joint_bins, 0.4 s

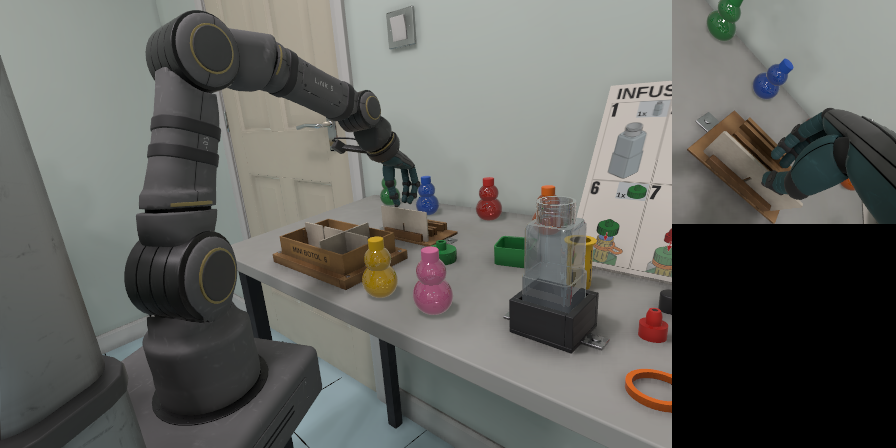R joints -2 13 -20 103 -3 29 12, 529 -138 88, 0 0 -100, 90 -43 0, 15, tips 12 26 105, 17 53 106, 3 53 106. Torso joints 407. Base. Camera -290 -384 314, 86 42 -29, 40 -91 -13

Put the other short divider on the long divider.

129 133 129 133 130 118 128 47 128 128 128 128 128 128 128 128 128 128 128 128 128
